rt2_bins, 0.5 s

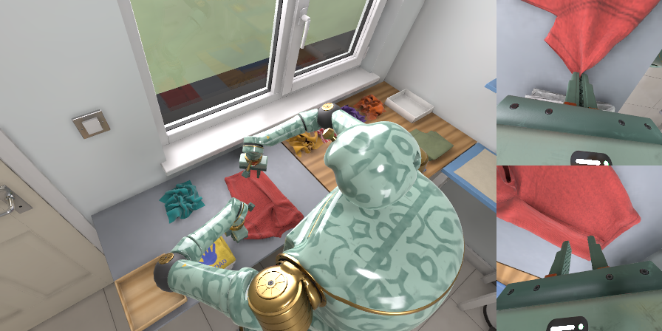R 482 -146 104, 1 -10 -99, 79 62 -5, 30. L 349 84 34, 0 1 -100, -98 17 0, 3. Base. Camera 36 374 1049, 42 -45 -79, -69 -72 5

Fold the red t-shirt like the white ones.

0 163 152 117 110 117 191 186 128 128 128 128 128 128 243 128 128 128
